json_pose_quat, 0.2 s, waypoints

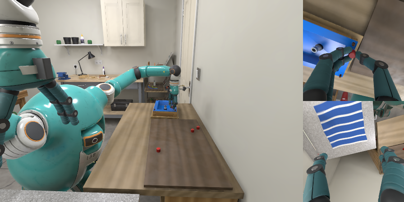R 300 -366 310, 0 0 -100, 0 100 0, 126, tips 0 -75 146, 12 74 147, -12 74 147. L 439 456 94, -2 4 -100, 44 -89 -5, 5, tips 0 12 144, 12 -11 145, -12 -11 145. Base. Camera 557 -568 454, -24 92 -30, 97 25 0
{"right": {"position": [0.300, -0.366, 0.310], "rotation": [0.001, 0.000, 1.000, 0.000], "gripper": 0.126, "thumb": [0.000, -0.075, 0.146], "index": [0.012, 0.074, 0.147], "middle": [-0.012, 0.074, 0.147]}, "left": {"position": [0.439, 0.456, 0.094], "rotation": [0.023, -0.973, -0.229, 0.005], "gripper": 0.005, "thumb": [0.000, 0.012, 0.144], "index": [0.012, -0.011, 0.145], "middle": [-0.012, -0.011, 0.145]}, "base": [0.000, 0.000, 0.000]}

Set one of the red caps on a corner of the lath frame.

{"right": {"position": [0.300, -0.366, 0.311]}, "left": {"position": [0.439, 0.454, 0.094], "rotation": [0.024, -0.973, -0.229, 0.005], "gripper": 0.000, "thumb": [0.000, -0.006, 0.136], "index": [0.012, 0.004, 0.138], "middle": [-0.012, 0.004, 0.139]}, "base": [0.000, 0.000, 0.001]}
